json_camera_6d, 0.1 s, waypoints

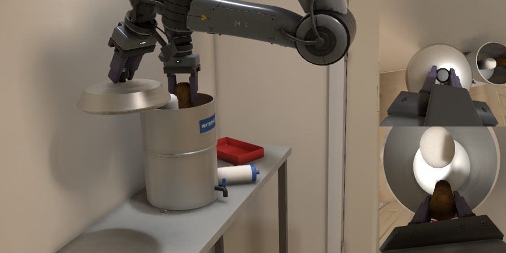R -17 -84 1546, 6 96 27, -95 -3 32, 52. L -155 -119 1221, -36 71 61, 68 -24 69, 31. Base. Camera 1323, -6 -96 -27
{"right": {"position": [-0.017, -0.084, 1.546], "rotation": [-0.318, 0.274, -0.908, -0.946, -0.030, 0.322], "gripper": 0.052}, "left": {"position": [-0.155, -0.119, 1.221], "rotation": [-0.631, -0.666, 0.397, 0.684, -0.238, 0.689], "gripper": 0.031}, "base": [0.000, 0.000, 0.000]}

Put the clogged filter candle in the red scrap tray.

{"right": {"position": [-0.018, -0.109, 1.538], "rotation": [-0.322, 0.276, -0.906, -0.945, -0.032, 0.326], "gripper": 0.042}, "left": {"position": [-0.156, -0.120, 1.221], "rotation": [-0.631, -0.667, 0.397, 0.685, -0.237, 0.689], "gripper": 0.000}, "base": [0.000, 0.000, 0.000]}
